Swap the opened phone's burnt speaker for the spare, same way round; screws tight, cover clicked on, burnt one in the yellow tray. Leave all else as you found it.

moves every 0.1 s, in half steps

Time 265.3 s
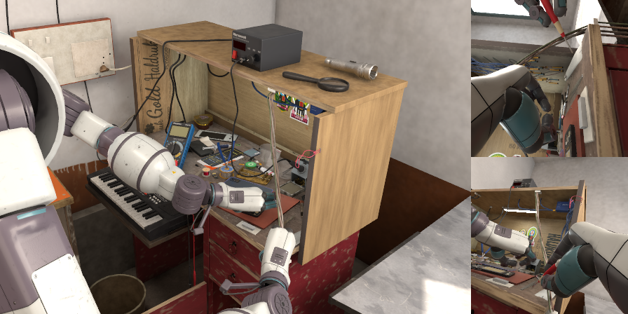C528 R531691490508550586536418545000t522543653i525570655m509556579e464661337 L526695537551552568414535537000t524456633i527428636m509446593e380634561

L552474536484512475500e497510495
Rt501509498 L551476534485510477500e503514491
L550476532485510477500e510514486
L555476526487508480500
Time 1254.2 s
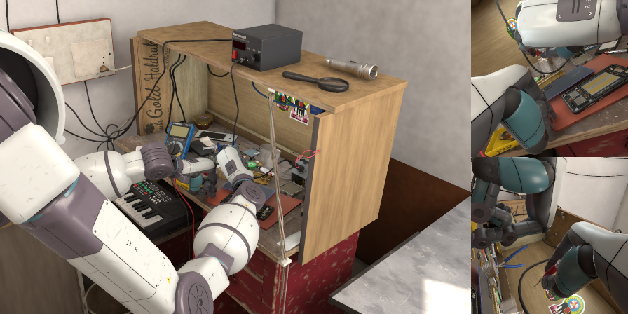C528 R509676575532529590441431543000t521543653i524570655m509556579e475665409 L485703563529594516439531427000t530446600i526441653m508446593e342676508

Rt502509497
hold
hold
hold
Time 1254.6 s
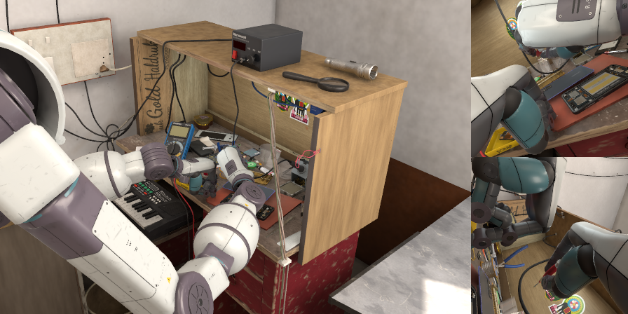C528 R509676575532529590441431543000t521543653i524570655m509556579e475665409 L485703563529594516439531427000t530446600i526441653m508446593e342676508

hold
hold
hold
hold
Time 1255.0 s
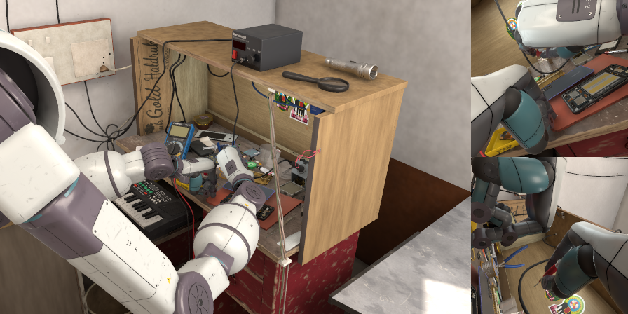C528 R509676575532529590441431543000t521543653i524570655m509556579e475665409 L485703563529594516439531427000t530446600i526441653m508446593e342676508

L502500499
L503500498
hold
hold
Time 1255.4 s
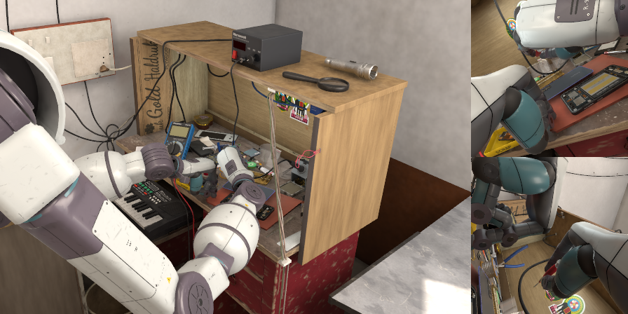C528 R509676575532529590441431543000t521543653i524570655m509556579e475665409 L485703563529594516439531427000t530446600i526441653m508446593e343676508

hold
hold
hold
hold
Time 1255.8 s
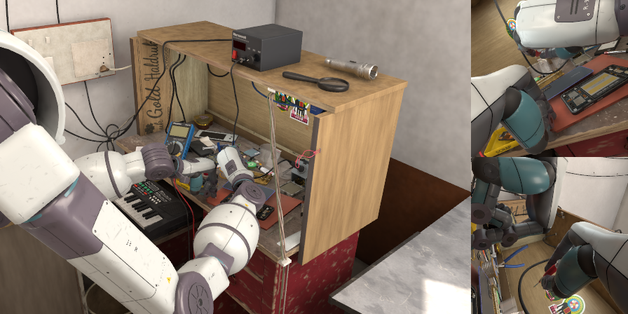C528 R509676575532529590441431543000t521543653i524570655m509556579e475665409 L485703563529594516439531427000t530446600i526441653m508446593e343676508

hold
hold
L502500499
hold
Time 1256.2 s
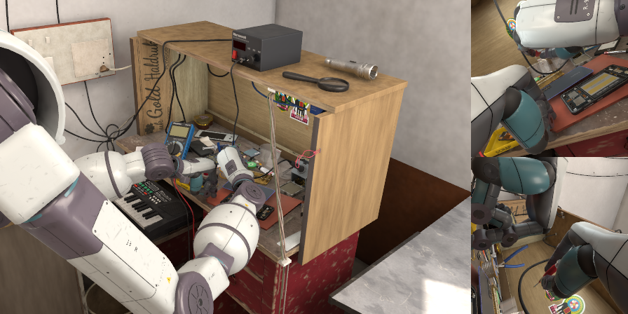C528 R509676575532529590441432543000t521543653i524570655m509556579e475665409 L485703563529594516439531427000t530446600i526441653m508446593e343676508

hold
hold
hold
hold
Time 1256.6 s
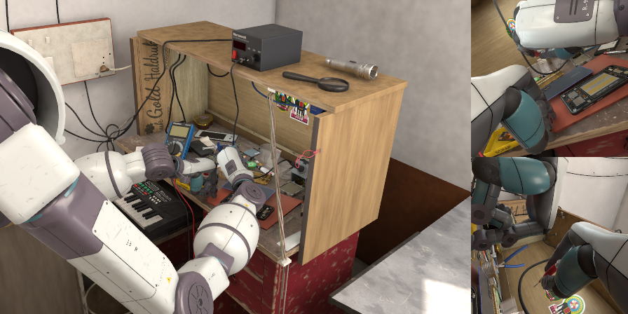C528 R509676575532529590441431543000t521543653i524570655m509556579e475665409 L486703563529594516439531427000t530446600i526441653m508446593e343676508

hold
hold
hold
hold
L501500502
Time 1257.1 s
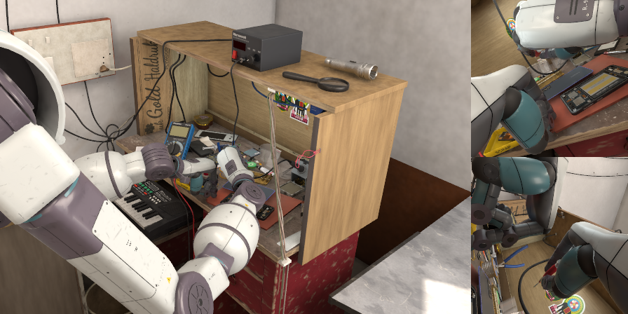C528 R509676575532529590441431543000t521543653i524570655m509556579e475665409 L486703563529594516439531427000t530446600i526441653m508446593e343676508

hold
hold
hold
hold
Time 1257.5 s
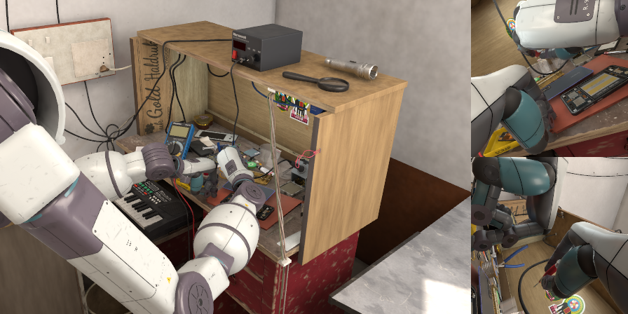C528 R509676575532529590441431543000t521543653i524570655m509556579e475665409 L486703563529594516439531427000t530446600i526441653m508446593e343676508

hold
hold
hold
hold
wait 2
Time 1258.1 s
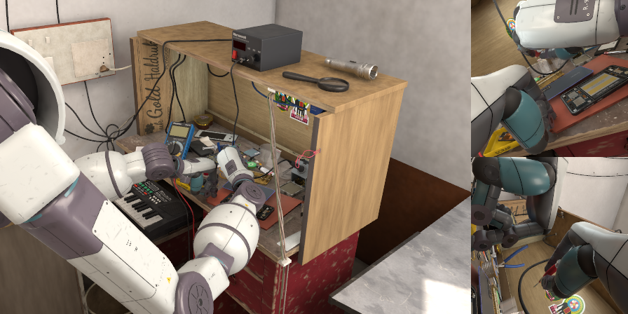C528 R509676575532529590441431543000t521543653i524570655m509556579e475665409 L486703563529594516439531427000t530446600i526441653m508446593e343676508

L503500501
hold
hold
hold
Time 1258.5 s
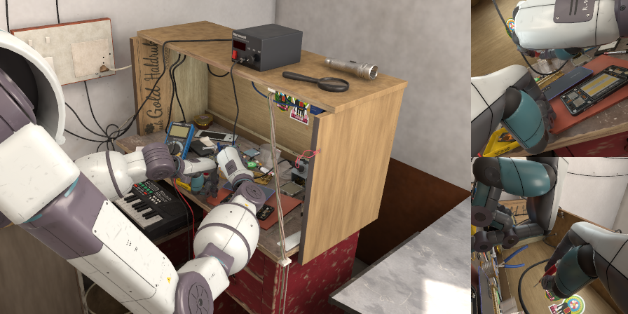C528 R509676575532529590441431543000t521543653i524570655m509556579e475665409 L486703563529594516439531427000t530446600i526441653m508446593e343676508

hold
Li499498501
hold
Li500499500
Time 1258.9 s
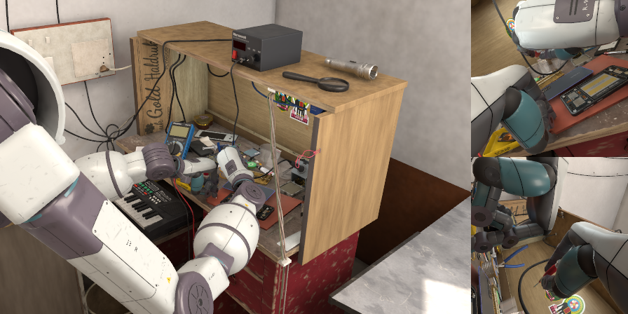C528 R509676575532529590441431543000t521543653i524570655m509556579e475665409 L486703563529594516439531427000t530446600i526440654m508446593e343676508

hold
hold
hold
hold
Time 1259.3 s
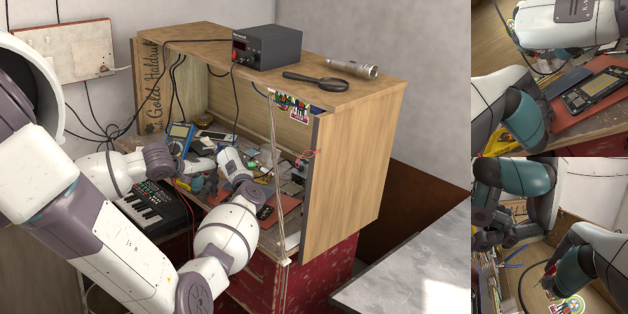C528 R509676575532529590441431543000t521543653i524570655m509556579e475665409 L486703563529594516439531427000t530446600i526441653m508446593e343676508

hold
hold
hold
hold
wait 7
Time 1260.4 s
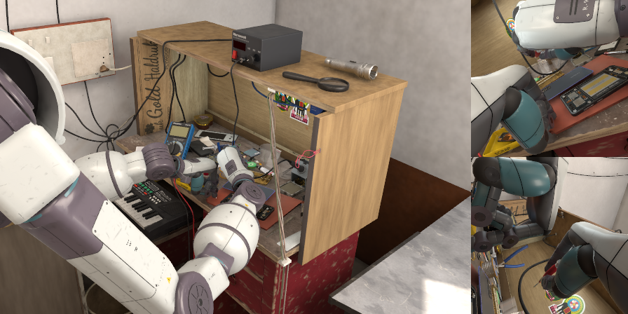C528 R509676575532529590441431543000t521543653i524570655m509556579e475665409 L486703563529594516439531427000t530446600i526441653m508446593e343676508

L502498499502498503500
L503498498504498507500
L503498498505500508500
L503500498505500508500
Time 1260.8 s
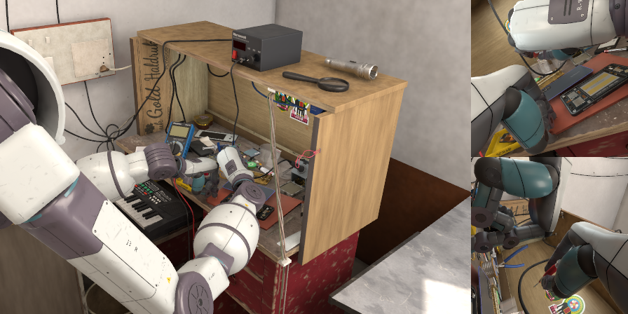C528 R509676575532529590441431543000t521543653i524570655m509556579e475665409 L486703563525595518439531427000t530446600i526441653m508446593e345676508

L502498496507500507500
L502498496506500506500
L502500499503500505500
hold
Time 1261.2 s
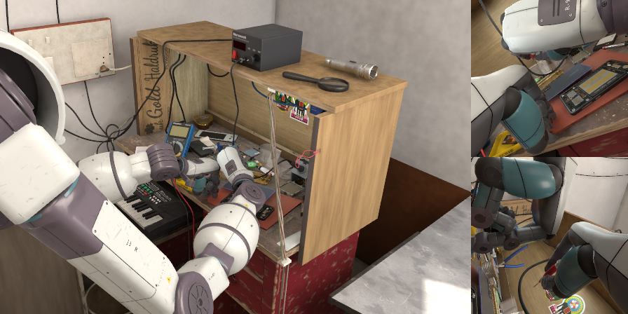C528 R509676575532529590441431543000t521543653i524570655m509556579e475665409 L486703563521595522437531428000t530446600i526441653m508446593e347677508

hold
L500500500
hold
hold
